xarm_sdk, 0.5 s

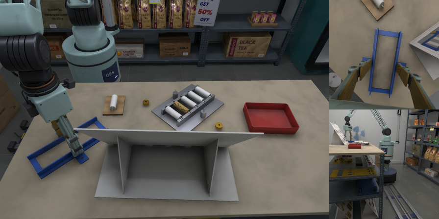R 476 -535 882, 0 0 -100, 98 -22 0, 98. Base. Camera 997 -743 1495, -38 59 -71, 84 55 1
arm.set_servo_cartesian([475.9, -534.9, 882.0, -179.9, 0.2, 77.3])
arm.set_gripper_position(473)
base.move(0.0, 0.0, 0.0)

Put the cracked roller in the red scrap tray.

arm.set_servo_cartesian([481.2, -517.2, 943.4, -180.0, 0.3, 74.3])
arm.set_gripper_position(280)
